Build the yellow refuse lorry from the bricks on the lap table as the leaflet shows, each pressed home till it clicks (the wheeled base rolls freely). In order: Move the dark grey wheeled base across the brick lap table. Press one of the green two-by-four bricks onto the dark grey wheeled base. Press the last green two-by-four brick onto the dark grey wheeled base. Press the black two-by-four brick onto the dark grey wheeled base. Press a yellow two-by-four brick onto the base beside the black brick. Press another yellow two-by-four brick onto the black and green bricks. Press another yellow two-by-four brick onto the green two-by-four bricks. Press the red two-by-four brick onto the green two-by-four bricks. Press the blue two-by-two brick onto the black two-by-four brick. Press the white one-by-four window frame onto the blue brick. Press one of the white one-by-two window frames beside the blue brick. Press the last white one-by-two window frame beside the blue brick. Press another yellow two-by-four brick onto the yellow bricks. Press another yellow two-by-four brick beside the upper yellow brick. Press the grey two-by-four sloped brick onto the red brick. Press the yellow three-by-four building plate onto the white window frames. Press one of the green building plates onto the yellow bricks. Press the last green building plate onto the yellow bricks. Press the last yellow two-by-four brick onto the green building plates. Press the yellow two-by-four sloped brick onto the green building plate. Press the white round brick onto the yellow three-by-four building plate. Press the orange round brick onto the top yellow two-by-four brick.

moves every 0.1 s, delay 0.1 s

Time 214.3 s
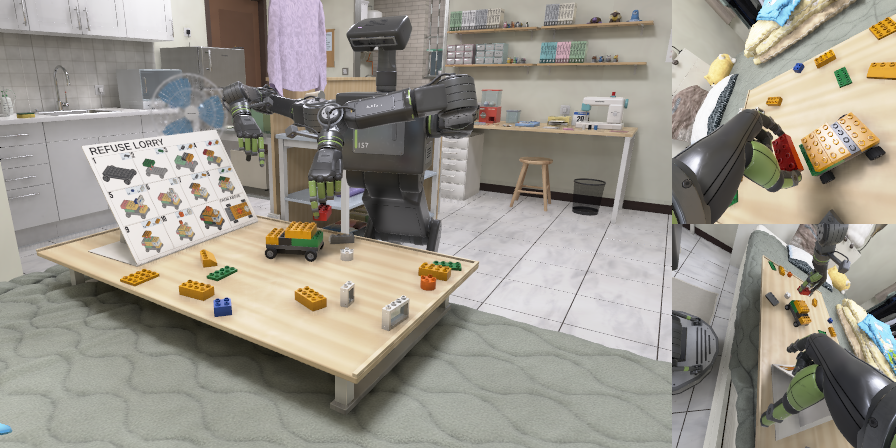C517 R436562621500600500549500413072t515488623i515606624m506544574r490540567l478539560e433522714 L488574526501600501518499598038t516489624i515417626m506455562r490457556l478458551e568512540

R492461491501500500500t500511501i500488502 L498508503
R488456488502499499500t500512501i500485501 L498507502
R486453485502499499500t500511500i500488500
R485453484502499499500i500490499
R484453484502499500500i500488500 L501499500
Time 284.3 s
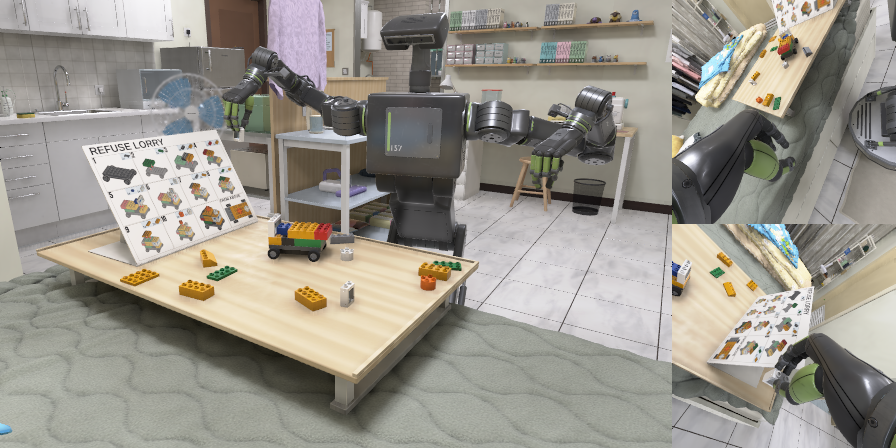C517 R426537617487599506442498419011t515534624i524560625m506560625r490543556l478542551e466513703 L626563542500600500594500534006t515468625i516438625m506457575r490460566l478461560e687550601

Ri499496499
R499500499
Rt501508497
Rm500496498
Rt501509497
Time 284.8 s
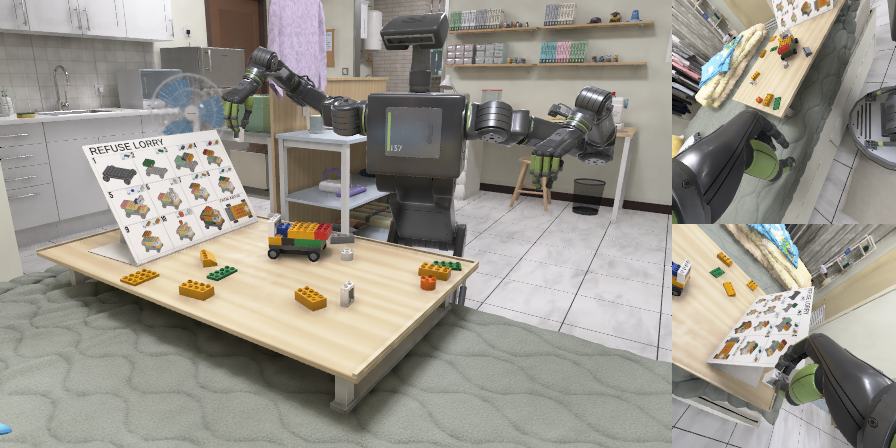C517 R426537617487599506442498419012t515533624i523560625m506560625r490543556l478542551e466513703 L626563542500600500594500534006t515468625i516438625m506457575r490460566l478461560e687550601

Rt501513497i499494498m499494498
Rt501517495i499492497m499492497 B501501503
B503505514
Rt501516495 B505511529
Rt501513496i499494498m500493497 B508517543
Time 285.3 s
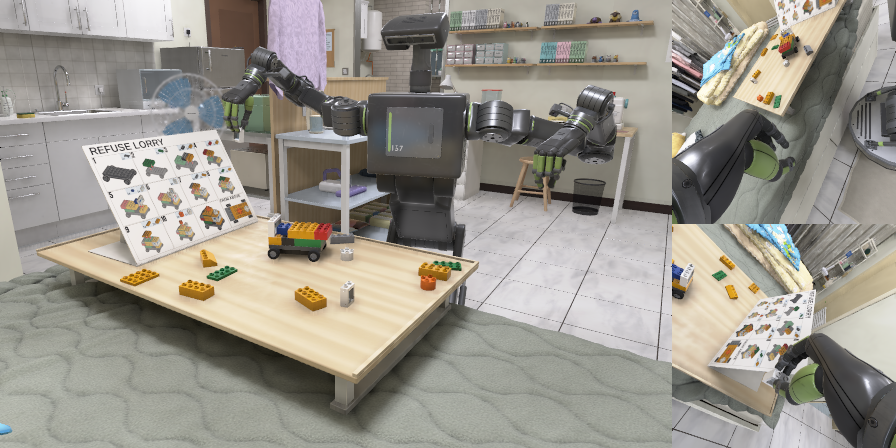C517 R426538613487599506444498417011t515534624i524559625m506560625r490543556l478542551e465513700 L629563544500600500593500537006t515468625i516438625m506457575r490460566l478461560e688550603

Rt501511496m500494497 B510522555
Rt501510497i499495499m500495498 B512526563
Rt501509497 B513528569
R500499500t501510497 B512528570
B512527569
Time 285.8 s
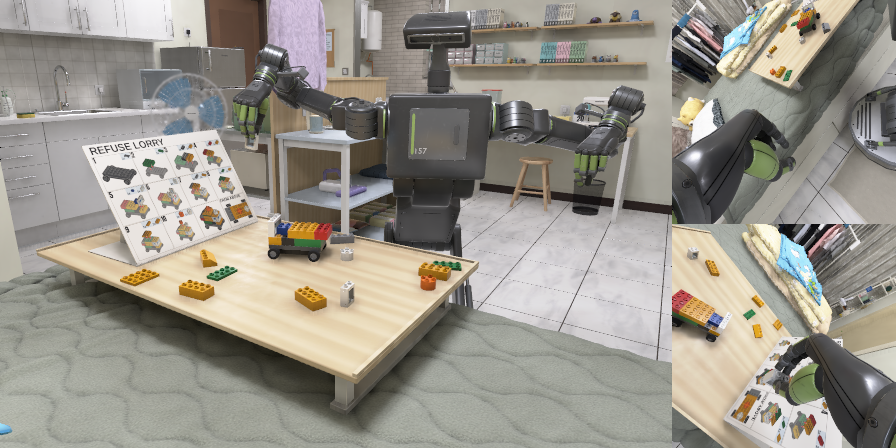C517 R445537572486599503465498406011t515533624i523560626m507560625r490543556l478542551e462513669 L658563551500600500582500557006t515468625i516438625m506457575r490460566l478461560e701550621

Rt501509498i500496498 B511525564
Rt501508498m499496498 B510521555
B508517544
Ri499497499 B506512530
Rt501510497i499496499m500495498 B503506516
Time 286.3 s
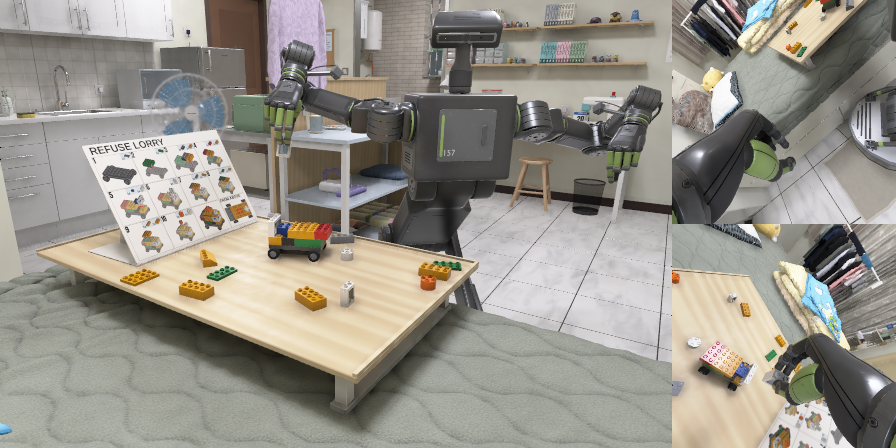C517 R469537540486599500485498401012t515533624i524559625m506560625r490543556l478542551e466513637 L682563564500600500568500573006t515468625i516438625m506457575r490460566l478461560e709550644

Rt501512496i499495498
hold
Ri499494498m500494498
Rt501513496i499493498
Rt501515495m500492497
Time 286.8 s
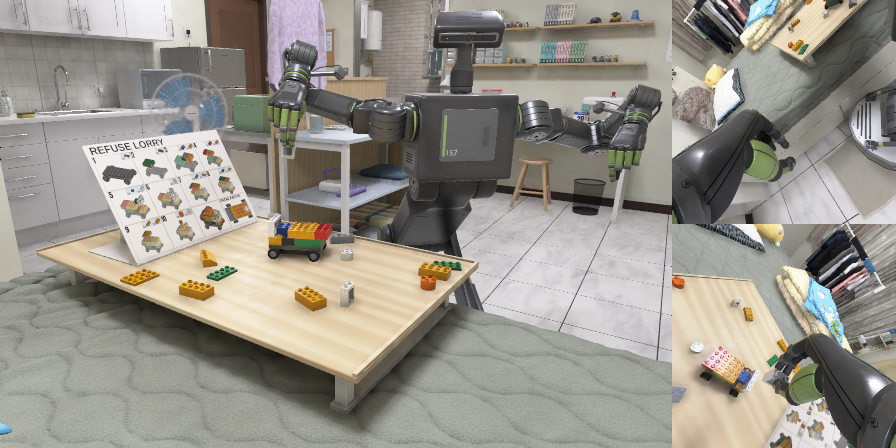C517 R471537538486599500486498401011t515534624i524560625m506560625r490543556l478542551e467514633 L683563566500600500567500574006t515468625i516438625m506457575r490460566l478461560e710550646

hold
Rt501514496m499493497
Rt501513496
Rt501512496i499494498m499494497
Rt501511497
R500507498i499495499m500495498
